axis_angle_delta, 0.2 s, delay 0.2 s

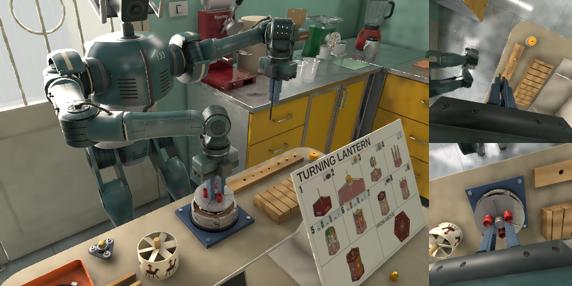R 524 -15 916, 1 1 -100, 0 100 1, 19. L 395 313 1061, -1 0 -100, 99 13 0, 5. Base. Camera 1049 -415 1456, -69 52 -51, 60 80 1

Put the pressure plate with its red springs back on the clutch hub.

right position: -0.1 0.0 -0.1; rotation: 0.10 0.98 0.18 0.3; gripper: 1.0
left position: 0.0 0.0 0.0; gripper: 0.0
base: 0.0 0.0 0.0
